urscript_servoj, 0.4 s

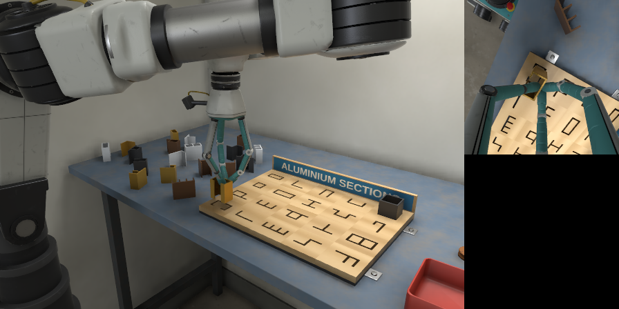R joints 110 58 -109 125 -86 82 -116, 381 -184 875, -3 -1 -100, 100 3 -3, 0, tips 0 -9 199, 5 3 199, -4 3 199. Torso joints 285. Base. Camera -139 -729 1217, 66 67 -35, 71 -71 -2
servoj([1.9230, 1.0097, -1.8997, 2.1813, -1.4953, 1.4266, -2.0264])
rq_move(255)
set_thumb([0.000, -0.009, 0.199])
set_index([0.005, 0.003, 0.199])
set_middle([-0.004, 0.003, 0.199])
set_torso([0.285])
set_base([0.000, 0.000, 0.0000])

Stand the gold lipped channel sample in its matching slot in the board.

servoj([1.8950, 1.0003, -1.9113, 2.1806, -1.5280, 1.4086, -2.0141])
set_thumb([0.000, -0.001, 0.196])
set_index([-0.004, -0.002, 0.195])
set_middle([0.006, -0.004, 0.195])
set_base([0.000, 0.000, 0.0001])
